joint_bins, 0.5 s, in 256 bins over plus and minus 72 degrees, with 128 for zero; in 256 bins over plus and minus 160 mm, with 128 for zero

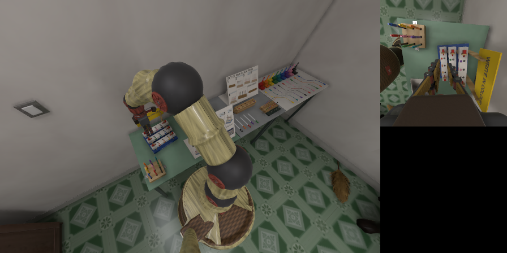R joints -12 7 31 93 0 48 -80, 561 113 266, 1 0 -100, 100 3 1, 20. Torso joints 249. Camera 36 151 969, 46 -33 -82, -58 -82 0

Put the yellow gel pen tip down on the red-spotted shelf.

110 120 136 143 129 112 147 39 128
